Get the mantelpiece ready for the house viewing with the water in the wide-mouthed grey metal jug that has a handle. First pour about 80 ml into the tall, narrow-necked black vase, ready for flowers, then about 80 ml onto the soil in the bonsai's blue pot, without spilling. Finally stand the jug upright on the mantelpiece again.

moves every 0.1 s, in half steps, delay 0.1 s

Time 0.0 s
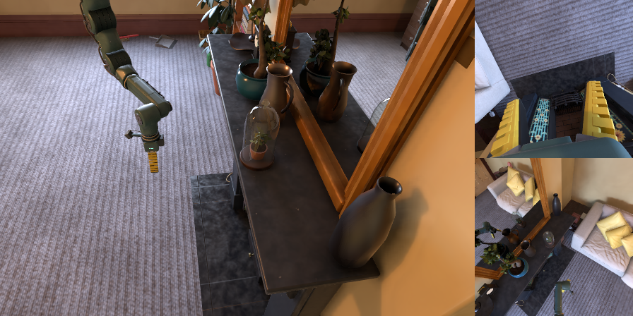C546 R431737472500600500483500599092e392664534

hold
B500497500
B500491500
B500482500
B500472500
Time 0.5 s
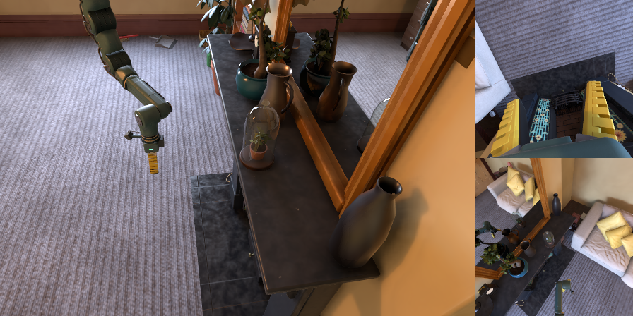C546 R431737470500600500483500599092e392664533

B500462500
B500455500
B500448500
B500442500
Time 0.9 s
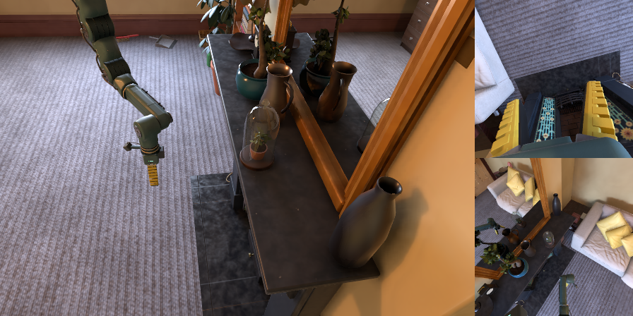C546 R434737453500600500483500599092e395664518

B501437500
B501434500
B500432499
B500431499
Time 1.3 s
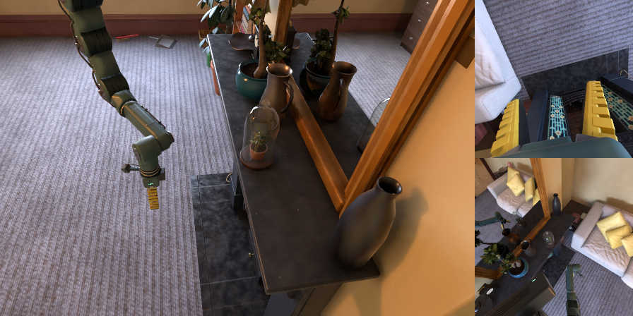C546 R439737425500600500483500599092e399664492

B500431500
B500432500
B500435500
B500439500
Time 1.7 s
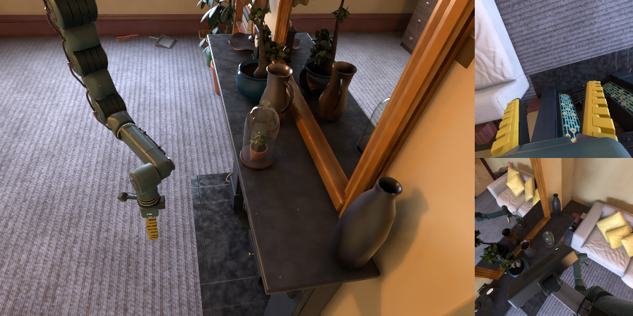C546 R443737396500600500484500599092e404664462

B501444500
B501450500
B500458500
B500466500
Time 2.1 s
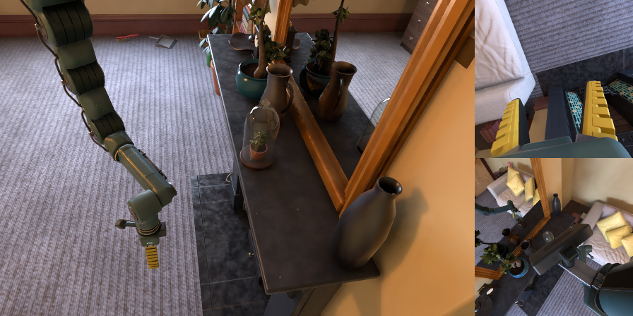C546 R447737373500600500484500599092e409664438

B500475500
B500484500
hold
hold
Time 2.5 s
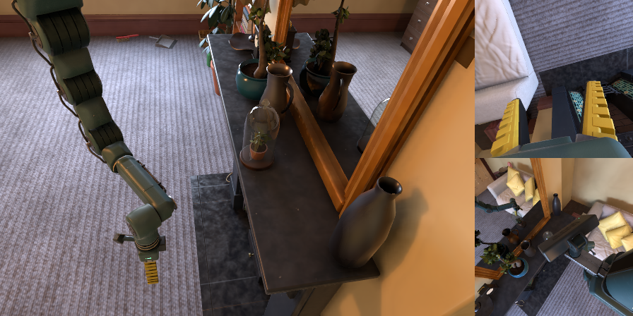C546 R449737363500600500484500599092e410664426

hold
hold
hold
R505496504501504496500
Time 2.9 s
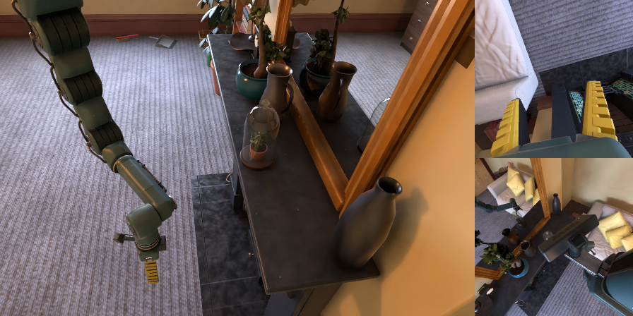C546 R449737364500600500484500599092e410664426

R511490506503510491500
R520482511506516483500
R530472517510524478500
R544460521512530470500
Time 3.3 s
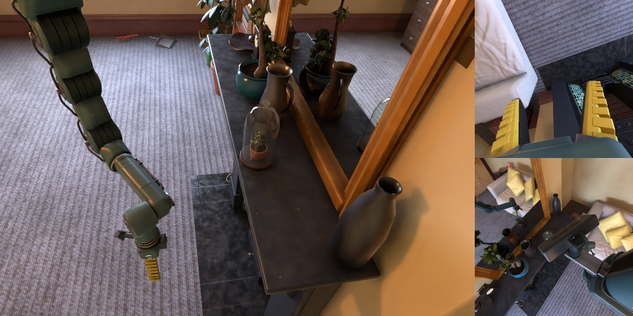C546 R452734366509600503493498600092e409665427

R555448525515532463500
R564434528519530458500
R573422527522528455500
R580410527522526453500
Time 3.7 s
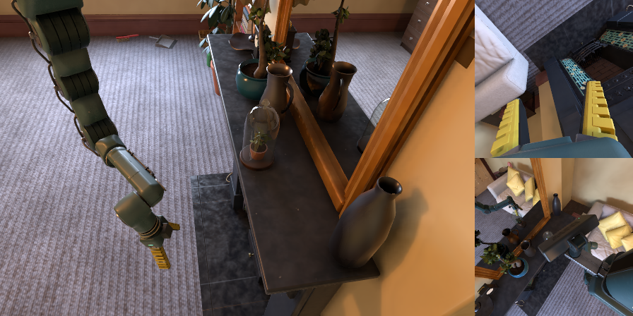C546 R465722371537592508513486598092e406665431

R583402528522524453500
R585394531522520453500
R582386532525516451500
R578382533525512451500
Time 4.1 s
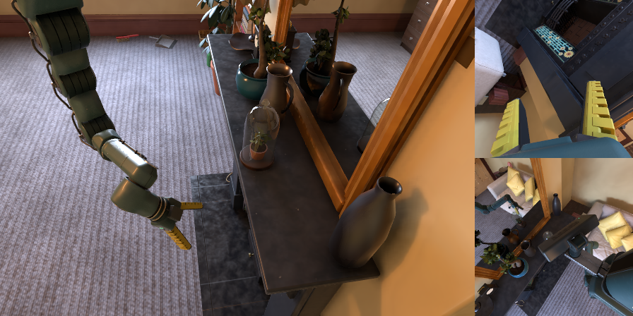C546 R482700377568573513521464591092e403664434

R575380534524508453500
R569378538526506454500
R565374539526504454500
R557374538527502456500
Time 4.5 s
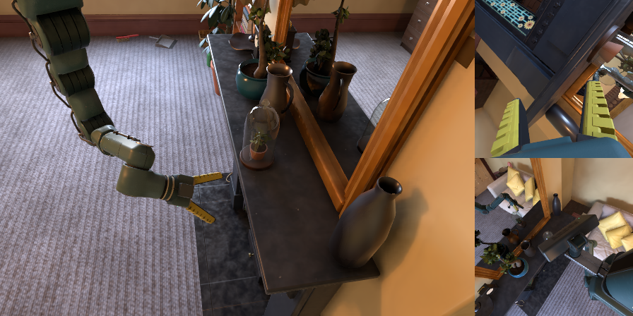C546 R498674385588543518511443581092e402663435

R552372539529500457500
R548368539531500458500
R543368542532498456500
R535366541534496457500
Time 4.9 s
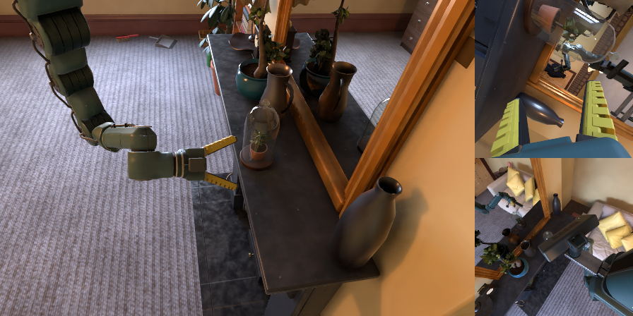C546 R509646393597509523491426567092e403662434

R529366539537494458500
R524368536539492458500
R518372534541492461500
R513378530544492464500
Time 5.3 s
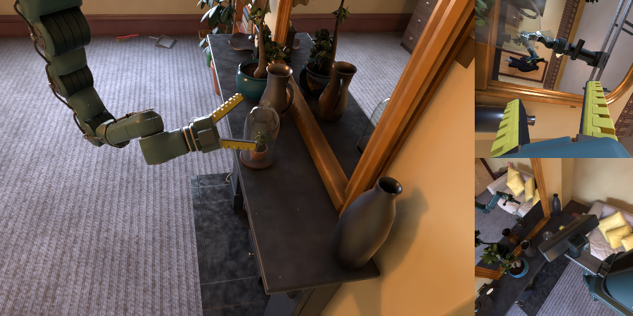C546 R515618401593473525464417544092e406661433

R511386525545490467500
R508396520547490467500
R508404515548490470500
R509416511549490474500
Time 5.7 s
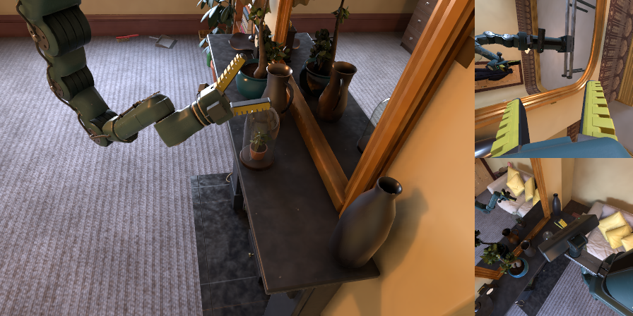C546 R517594406581444517442419512092e411660432

R510424508549488479500
R513438504553488482500
R516448503554488484500
R522462503554488489500
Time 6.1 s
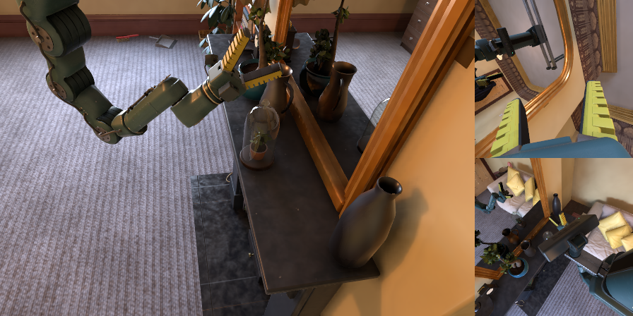C546 R520578408570429499431432477092e416657432

R526472505554488495500
R531484508553488499500
R536496512554488502500
R542510519554488508500
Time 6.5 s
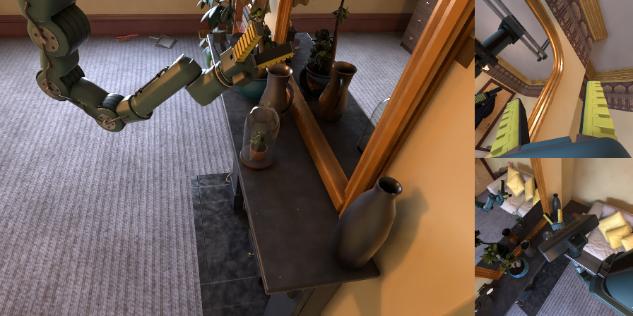C546 R526573409568431477432450446092e418648435

R546522526553488512500
R547532537551488517500
R549540548550486521500e516468510
R547550560549486525500e525486513
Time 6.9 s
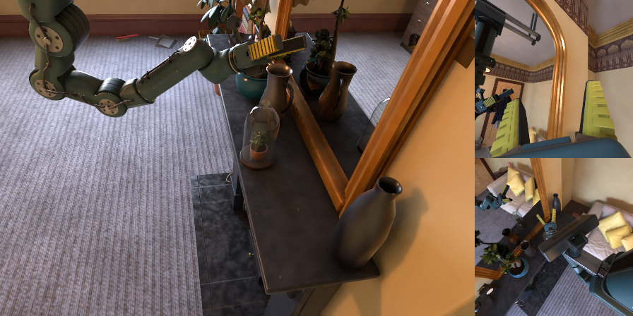C546 R536578416576450459441471425092e420636438

R546558570547486529500e529486514
R538564582543484534500e526488517
R530568592540484537500e525488519
R520576604537484542500e524484523
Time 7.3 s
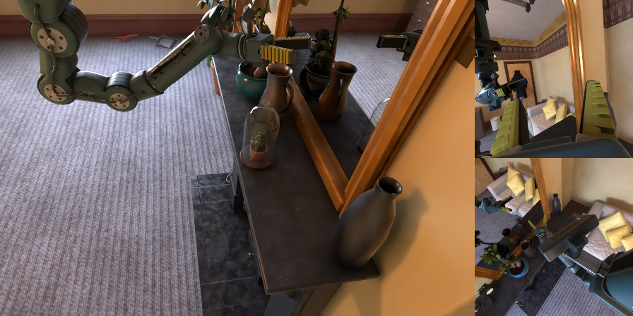C546 R545591432588483456454488412092e426633441

R508572613534484543500
R496574617529484546500
R484570615523484544500
R477558600518484540500
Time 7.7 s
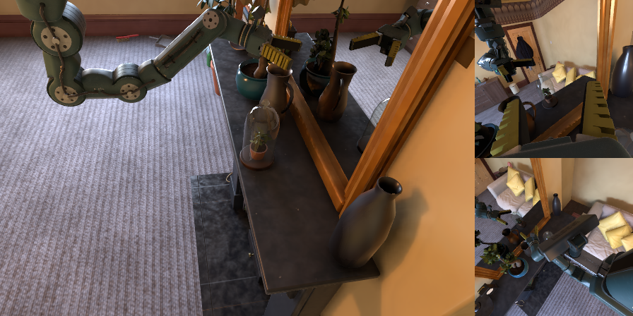C546 R546606456592521467467497406092e431630447

R474546582514486534500
R478532558509490524500
R485522537505494516500
R492510516
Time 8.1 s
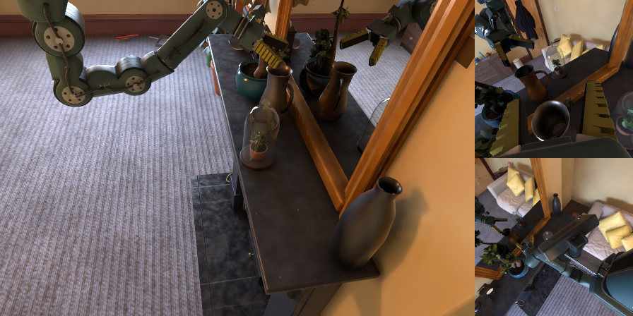C546 R541616472587543478476500403092e432626451

R498502506
R500500500
hold
R500500500500500500486
R495502503499498497500
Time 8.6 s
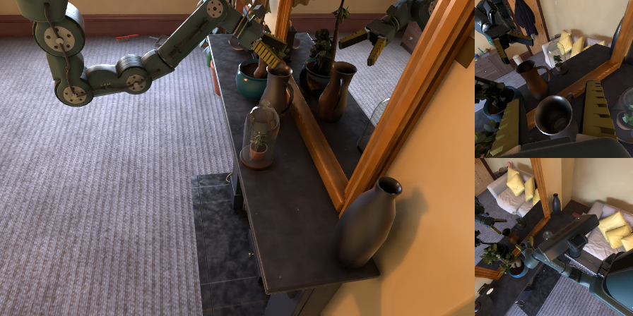C546 R540616474587545479476500403092e433626452

R487506506498498493500
R477512513497494484500
R466518520497492478500
R459532522494490473500
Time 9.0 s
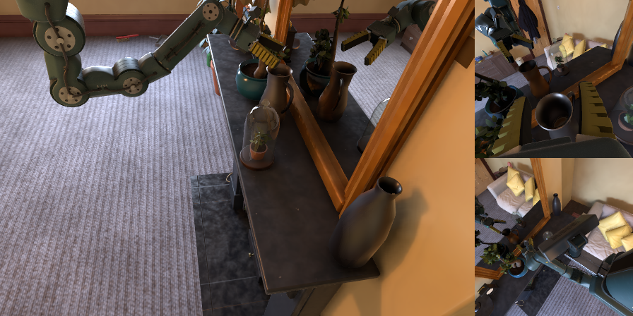C546 R538617475590540480478500402078e429629451

R459542522494490468500
R466560514496492469500
R478570509498492470500
R492576504496494473500
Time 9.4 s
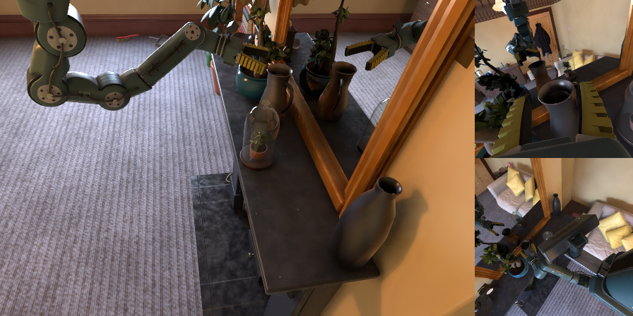C546 R529627480597519485485500401078e414639447

R507574498497496478500
R528558497498496482500
R544542496498496489500
R548520495
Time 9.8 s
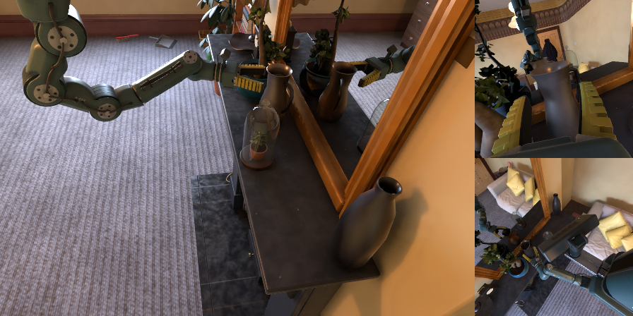C546 R531642480599502489489500401078e409647445

R542508495
R533500496
R525500496
R515500499500500500500
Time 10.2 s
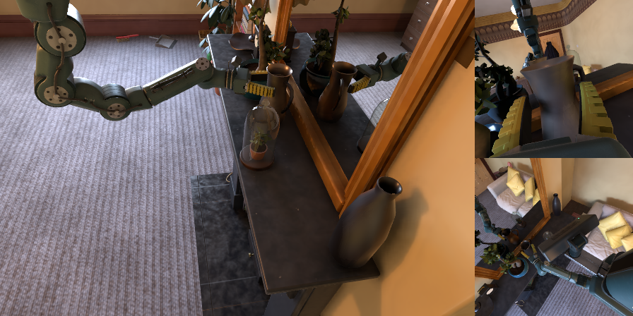C546 R540644479599500490490500401078e416647447

R511500499
hold
hold
hold
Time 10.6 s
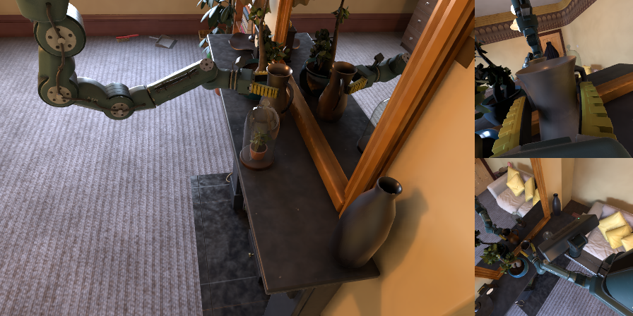C546 R543644478599500490490500401078e418647448

R500500500500500500460
R500500500500500500460
R500500500500500500460
R499500502500500500460
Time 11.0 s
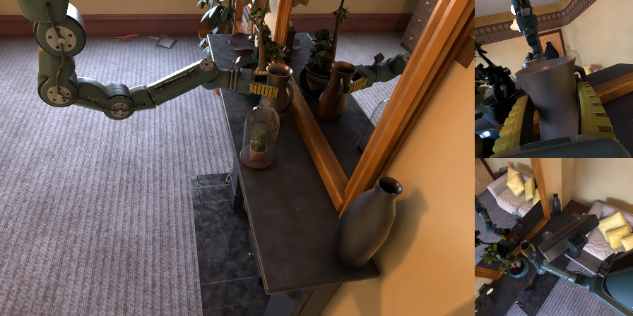C546 R543644478599500490490500401066e418647448

R499500502500500500490
R499500502500500500490
R499500502500500500490
R499496502e500508500
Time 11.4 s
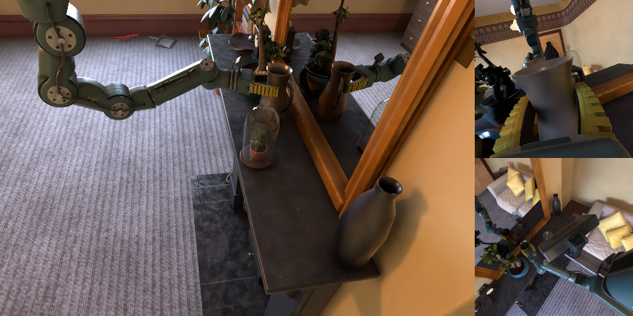C546 R543644478599500490490500401064e418647448

R499490502
R499480502
R501466498
R506446489501502498500
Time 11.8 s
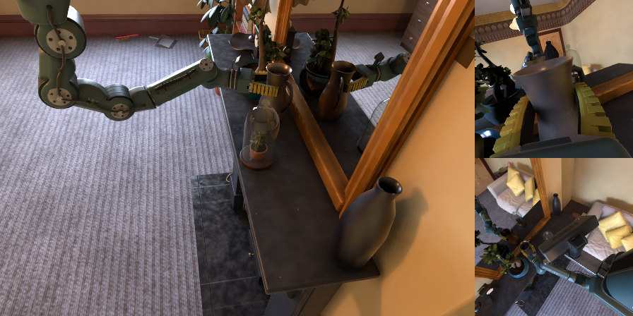C546 R542644479599501490490499401064e418648448

R510432478498506499500
R515416467496512499500
R519406456496514499500
R522400448496516499500
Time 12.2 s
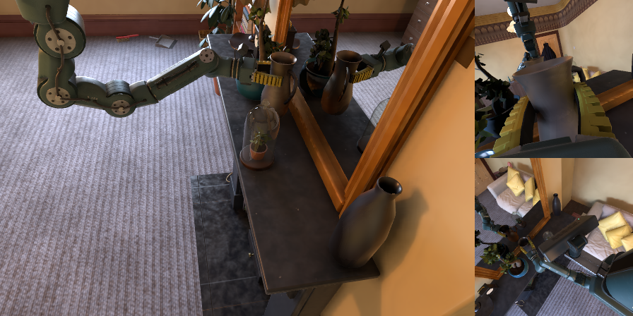C546 R544631474599501485485498401064e420644448

R521404444494516500500
R523404444494518500500
R522406442494518500500
R521408437494518500500
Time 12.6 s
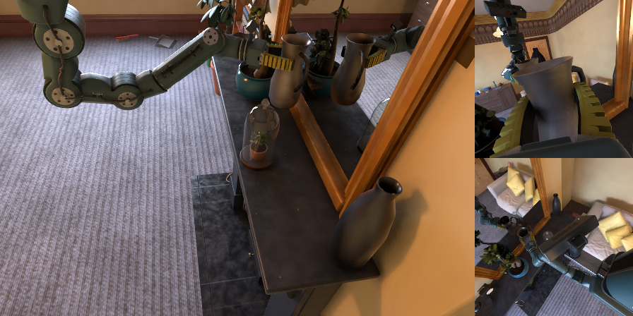C546 R548610462596500473473494404064e428636448

R521416431491520501500
R520424422488520504500
R517434413485522506500
R516452404482522509500
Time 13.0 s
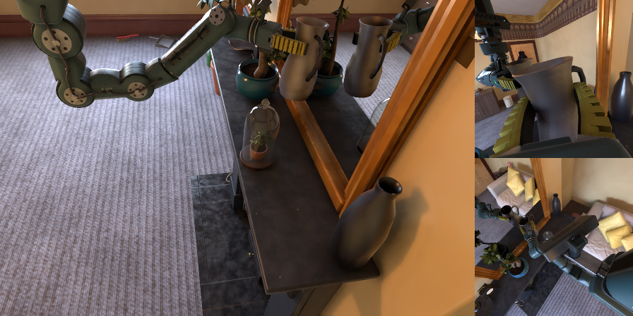C546 R553593447591500459459487410064e437628447

R514472397479522512500
R509496393477522513500
R504514394474522514500
R502528395475520517500
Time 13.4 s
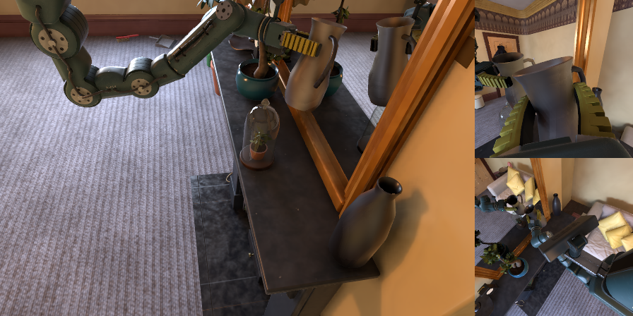C546 R555586425583500445447470421064e442623443

R501532397477520520500
R501534397476520521500
R501532397476518521500
R502528395476518521500
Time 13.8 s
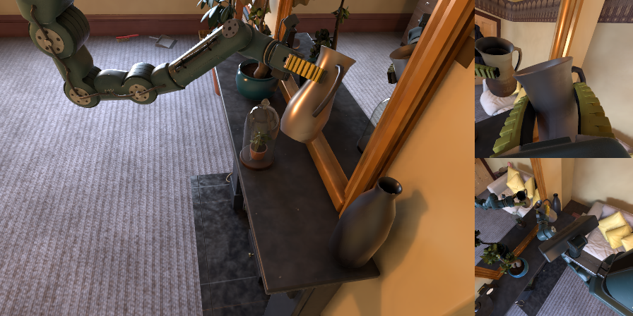C546 R555593403574500433442450436064e443623437

R502524393477520524500
R504520394476520526500
R504518394478518526500
R506516396480518527500
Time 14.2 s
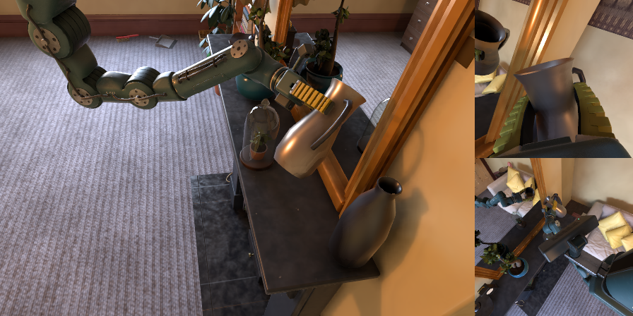C546 R556599379564500423444431454064e446622430

R504512400480518527500
R504508413483516524500
R503508427487514521500
R504504451490510516500
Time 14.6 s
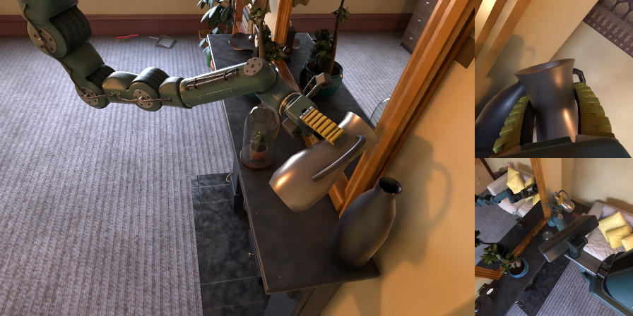C546 R556603358553500415453417471064e452617422

R502502469494506511500
R501498485
hold
hold
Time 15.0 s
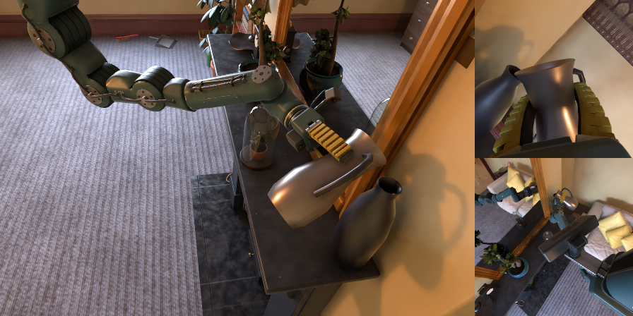C546 R556604350548500413458412477064e455615419

R502496501497500503500
R502496501496500505500
R505496497496500507500
R510496491490498509500
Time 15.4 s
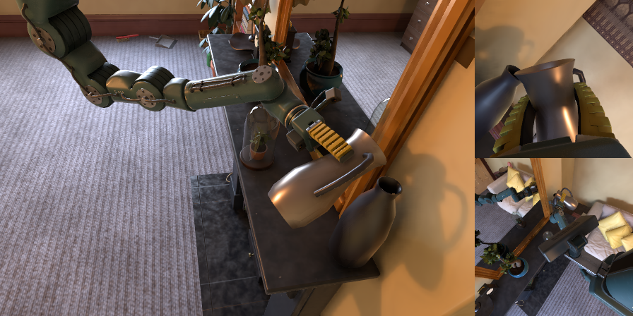C546 R557604350549500413458412477064e455615419

R513496479487498513500
R519496468487498519500
R525494464488496523500
R525498462487496527500
